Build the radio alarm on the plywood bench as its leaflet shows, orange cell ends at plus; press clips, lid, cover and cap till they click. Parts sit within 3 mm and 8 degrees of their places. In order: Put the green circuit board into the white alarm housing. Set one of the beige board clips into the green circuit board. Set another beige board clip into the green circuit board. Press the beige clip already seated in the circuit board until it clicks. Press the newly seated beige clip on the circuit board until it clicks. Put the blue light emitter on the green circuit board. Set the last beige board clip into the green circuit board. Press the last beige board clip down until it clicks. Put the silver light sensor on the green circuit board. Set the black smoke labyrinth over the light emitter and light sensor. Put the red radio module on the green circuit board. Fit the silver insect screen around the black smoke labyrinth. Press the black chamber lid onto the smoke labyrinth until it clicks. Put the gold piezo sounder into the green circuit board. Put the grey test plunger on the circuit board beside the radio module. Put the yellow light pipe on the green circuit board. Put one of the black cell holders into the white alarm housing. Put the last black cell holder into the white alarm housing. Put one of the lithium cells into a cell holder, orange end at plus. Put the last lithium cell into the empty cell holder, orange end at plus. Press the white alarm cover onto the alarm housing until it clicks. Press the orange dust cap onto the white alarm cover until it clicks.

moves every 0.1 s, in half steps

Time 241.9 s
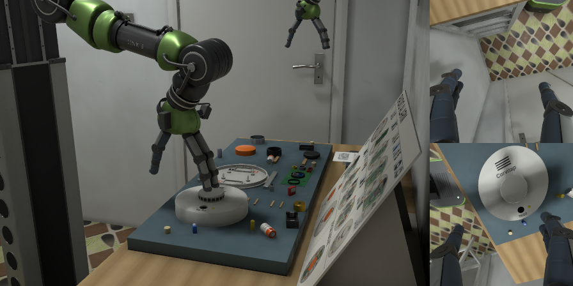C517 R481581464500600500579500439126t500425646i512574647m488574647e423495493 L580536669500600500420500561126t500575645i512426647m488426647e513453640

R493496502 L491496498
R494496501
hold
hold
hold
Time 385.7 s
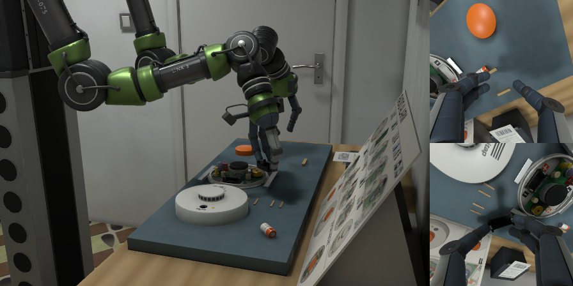C517 R526582491512598513467492594032t500474645i512527647m488519646e428541500 L544582556500600497582502558038t500528646i512473646m488473647e457542590

R464480635502432501500 L533508549506480499500
R463492634500432500500
R464508633500432500500
R465526628500434500500
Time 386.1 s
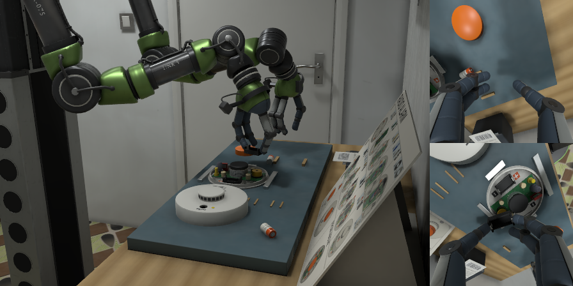C517 R521580512506598516436492577032t500474645i512527647m488519646e422542503 L549583562500600500576500565038t500528646i512473646m488473647e459541590

R472552611502444501500
R475574591502454501500
R483580560503470500500
R489570534
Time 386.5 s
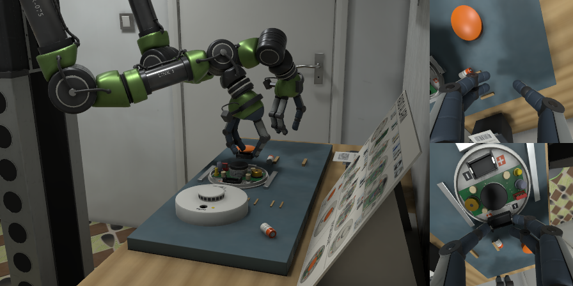C517 R517589527501599517418491557032t500474645i512527647m488519646e419543505 L549583562500600500576500565038t500528646i512473646m488473647e459541590

R495546514
R496526505
hold
hold
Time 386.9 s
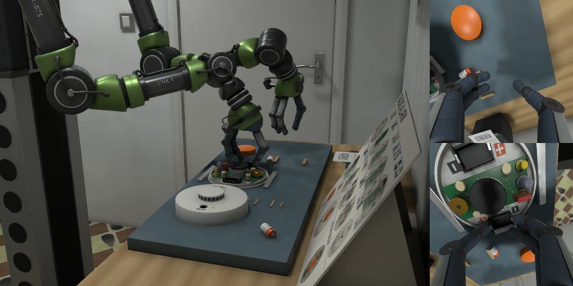C517 R517595529501598518417491554032t500474645i512527647m488519646e418543505 L549583562500600500576500565038t500528646i512473646m488473647e459541590

L497498500
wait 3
R497498498
L497498498
hold
hold
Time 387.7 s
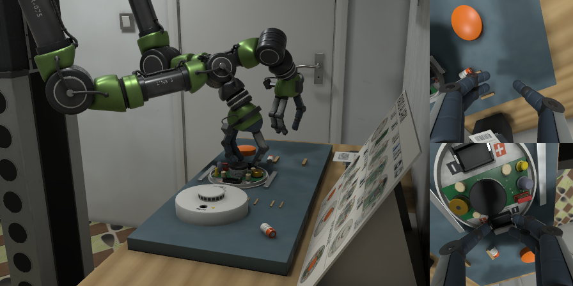C517 R516595529501598518417491554032t500474645i512527647m488519646e417543505 L548583562500600500576500565038t500528646i512473646m488473647e459541590

hold
hold
R498498499506498502500t500504499i500490497
R498498496513498502500
R498496493522498504500
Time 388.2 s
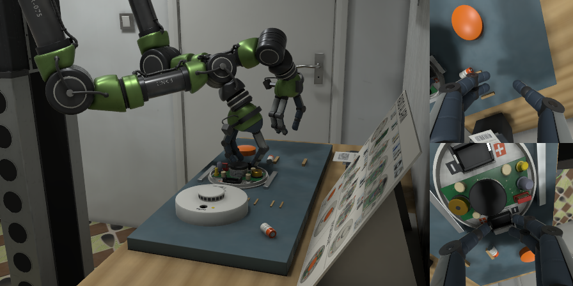C517 R516595529500598520416489554032t500473645i512526647m488519646e418543505 L548583562500600500576500565038t500528646i512473646m488473647e459541590

R498496493526500505500
R498496493525500503500
R496496495520500503500
R498500496
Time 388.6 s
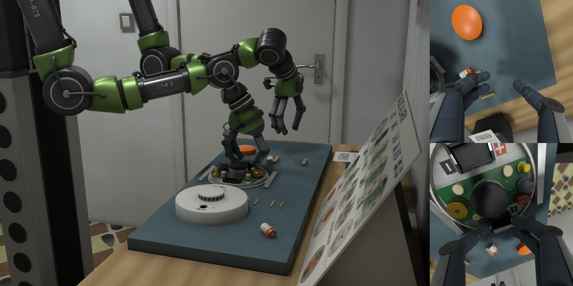C517 R516595528498594533417481552033t500473645i512526647m488519646e417543503 L548583562500600500576500565038t500528646i512473646m488473647e459541590

R498502499
R500502497
R501502496
R502500494
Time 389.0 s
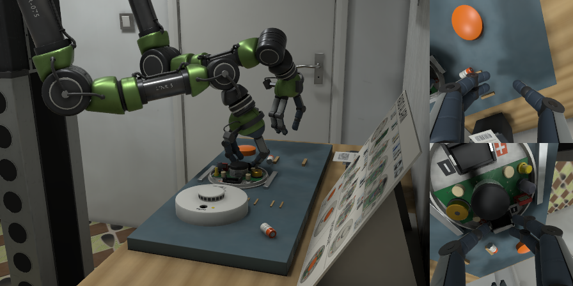C517 R516595528498594535416479551033t500473645i512526647m488519646e417543503 L548583562500600500576500565038t500528646i512473646m488473647e459541590

R502500494498500499500
R501500496491500498500
R500502500481500499500
R498504506474500498500
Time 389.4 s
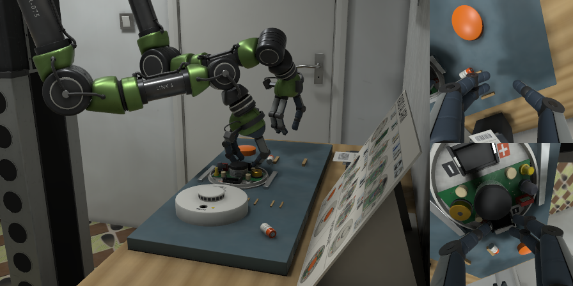C517 R517596527498595532416481551032t500474645i512527647m488519646e418543503 L548583562500600500576500565038t500528646i512473646m488473647e459541590

R498506509470500497500
R498504506477500498500
R498502503
hold
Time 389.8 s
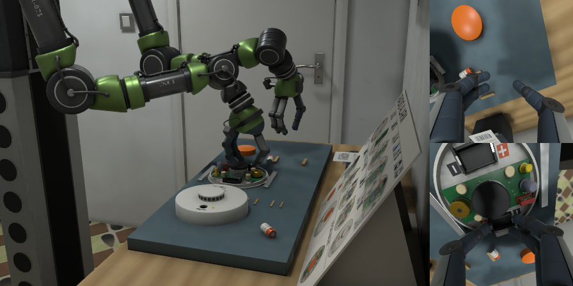C517 R517596528499598520416489554032t500474645i512527647m488519646e418543505 L548583562500600500576500565038t500528646i512473646m488473647e459541590

hold
hold
hold
R497502500
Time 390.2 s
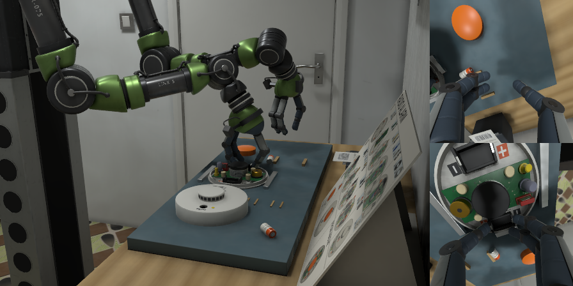C517 R517596528499598519416489554032t500474645i512527647m488519646e418543505 L548583562500600500576500565038t500528646i512473646m488473647e459541590

Rt500503500i500493499
Rt500501500i500497500
Rt500499500i500501500m500501500
Rt500498500i500502500m500503500
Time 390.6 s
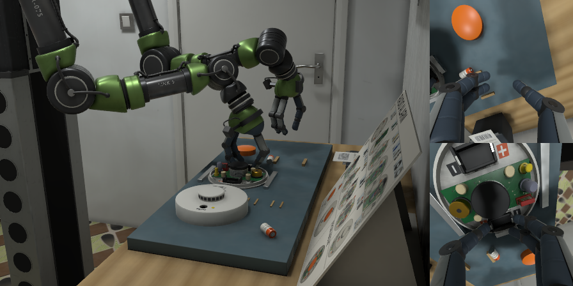C517 R517597528499598519416489554034t500473645i512528647m488520646e418543505 L549583562500600500576500565038t500528646i512473646m488473647e459541590

Rt500497500i500503500m500504500
Rt500497500i500503500m500504500
Rm500506501
Ri500500499m500506501
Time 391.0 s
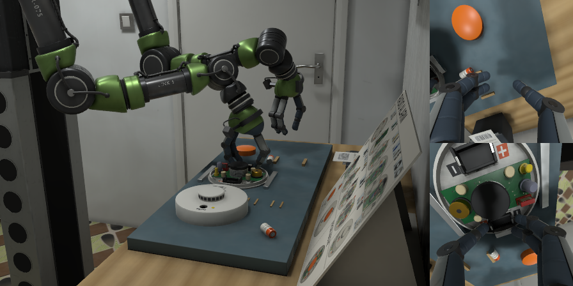C517 R516597528499598519416489554041t500470645i512531647m488524646e418543505 L548583562500600500576500565038t500528646i512473646m488473647e459541590

R499496502i500499500m500506501
R498480496500508500500i500499500
R500462490499518502500t500504500i500496500m500496500
R499454477497542500500t500510500i500489500
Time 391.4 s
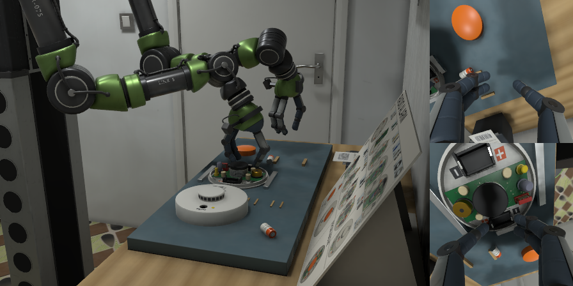C517 R517594527500598519419489558039t500471645i512529647m488527647e418543505 L548583562500600500576500565038t500528646i512473646m488473647e459541590

R499456464497564500500t500505500i500495500m500495500
R501466456497580500500t500505500i500495500m500495500
R501472451497590500500t500501500i500499500m500499500
R501480448496594502500t500504499i500496499m500498499
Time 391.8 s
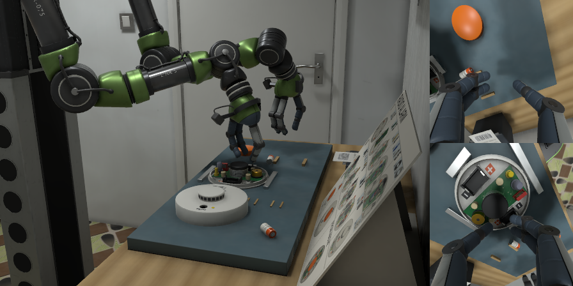C517 R517589521507598516449489585028t500477645i512522647m488523647e420543505 L548583562500600500576500565038t500528646i512473646m488473647e459541590

R501486448496594502500t500502500i500497500m500497500
R499488447496594502500t500502499i500498499
R501490448496594502500t500505499i500496499m500496499
R500492446497594500500t500501500i500499500m500499500
